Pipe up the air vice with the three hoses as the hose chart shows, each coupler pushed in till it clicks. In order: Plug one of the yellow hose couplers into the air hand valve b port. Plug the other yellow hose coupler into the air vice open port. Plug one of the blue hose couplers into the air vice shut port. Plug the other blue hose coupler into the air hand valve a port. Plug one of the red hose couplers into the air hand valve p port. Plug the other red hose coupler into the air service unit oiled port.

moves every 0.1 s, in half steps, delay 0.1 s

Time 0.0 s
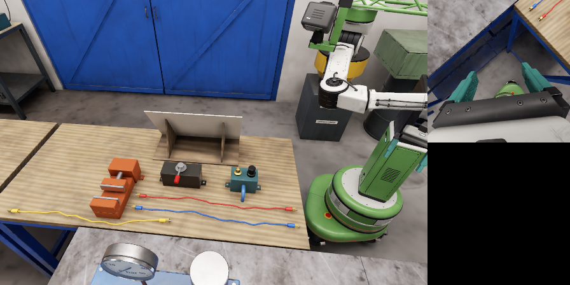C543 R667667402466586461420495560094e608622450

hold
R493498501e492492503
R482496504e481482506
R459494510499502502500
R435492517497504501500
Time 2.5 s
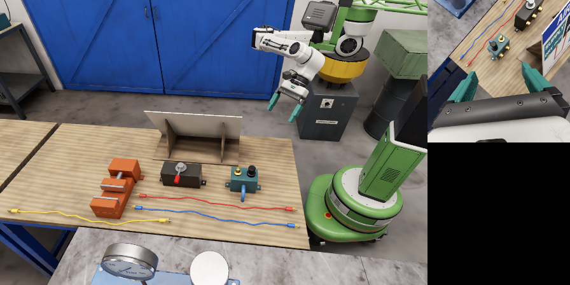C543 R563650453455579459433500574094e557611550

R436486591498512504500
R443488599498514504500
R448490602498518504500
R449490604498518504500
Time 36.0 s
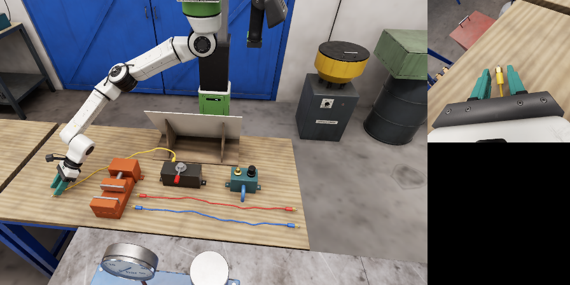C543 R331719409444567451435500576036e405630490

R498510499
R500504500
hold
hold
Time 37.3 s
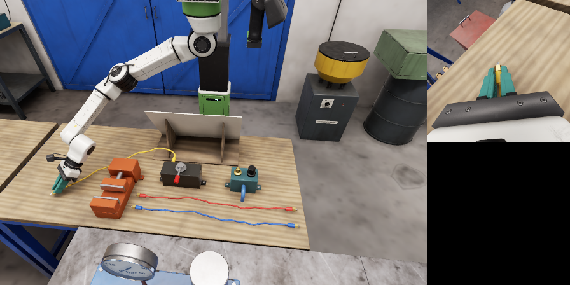C543 R332717409445567451434501575014e404628492

R546422528500480487500
R558428536497478487500
R568442543496478487500
R577458551495478488500
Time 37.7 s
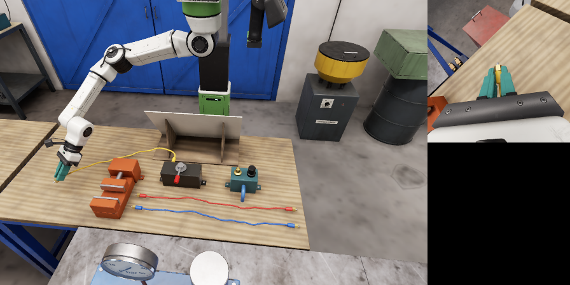C543 R340702415457571444425506566014e399614508

R583474558492478489500
R585486561491480491500
R586490564489480490500
R589492563489478490500
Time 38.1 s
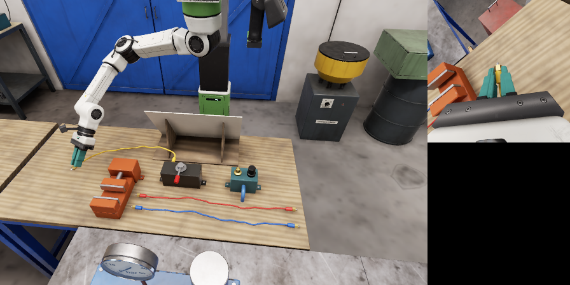C543 R357696427471571436417515554014e405616531

R591494564491476491500
R591496564492474489500
R589498563492472489500
R592506558492472489500
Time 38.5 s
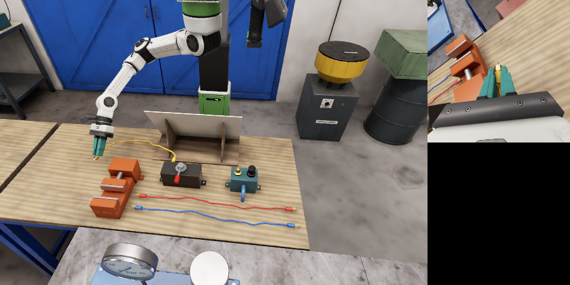C543 R376694441487568428411523539014e420626552

R593516552494474490500
R594526544494478490500
R592534536496480491500
R579542525496482494500
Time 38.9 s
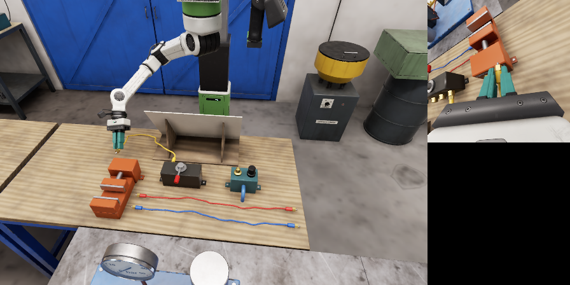C543 R395697452504565424407530521014e436635563

R561548517497486496500
R538548508497490496500
R521542502
R509530500
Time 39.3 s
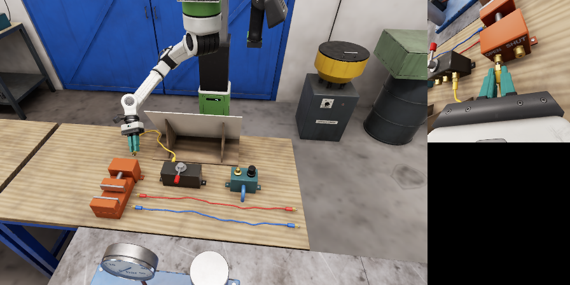C543 R408707456514563424406534510014e445642564

R502520501
hold
hold
R500500500
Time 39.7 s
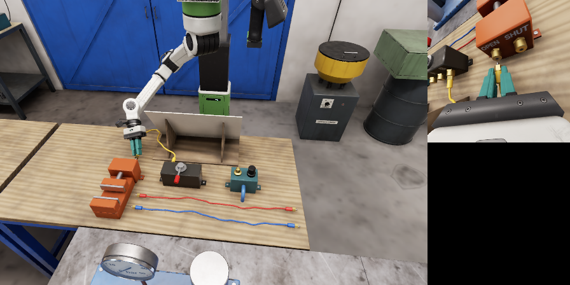C543 R409712456515563424407534510014e446645563

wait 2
R499500497
R500500496
R500500491
R501498489
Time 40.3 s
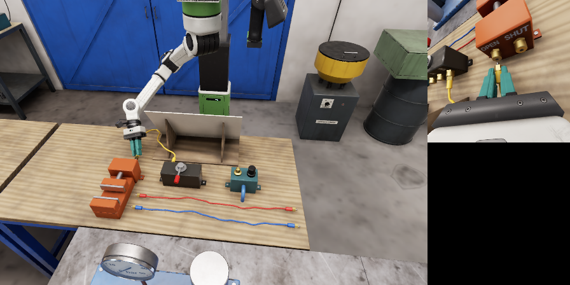C543 R409712455515563424407534510014e446645563

R499498488
R499500488
R498500486
R498500481
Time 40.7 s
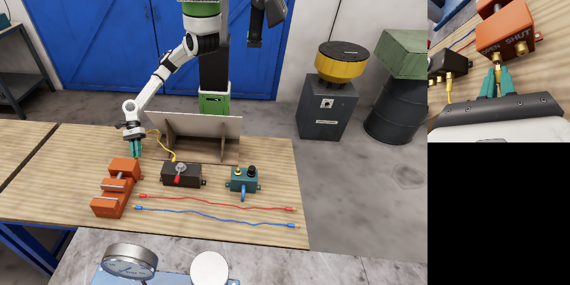C543 R409712453515563424407534510014e444645561

R498500474
R498500470
R498500468e494514481
hold
